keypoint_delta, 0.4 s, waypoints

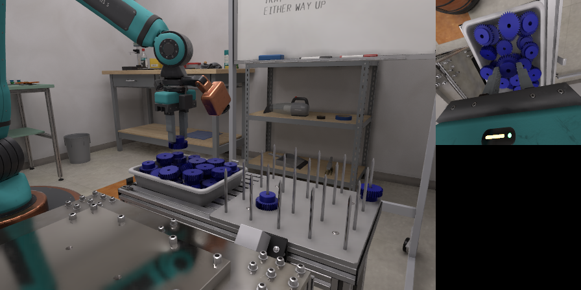R -112 173 780, -1 100 3, 59 -2 81, 34. Camera 300, 0 25 97, 100 1 0

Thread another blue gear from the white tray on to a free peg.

R543483479505499507496499494
